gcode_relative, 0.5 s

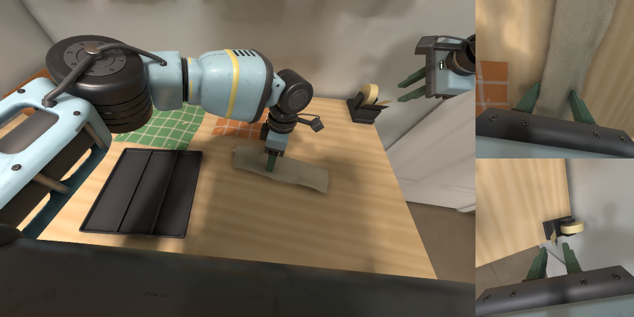R 652 -406 165, 50 0 -87, 87 -3 50, 30. L 499 -69 19, -14 2 -99, -97 22 14, 57. Base. Head 5 55. Camera 207 6 432, 57 5 -82, 9 -100 0

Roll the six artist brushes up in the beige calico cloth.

T2 G91 G1 X7.8 Y-1.4 Z-0.2 A0.1 B1.2 C0.0 S50.2
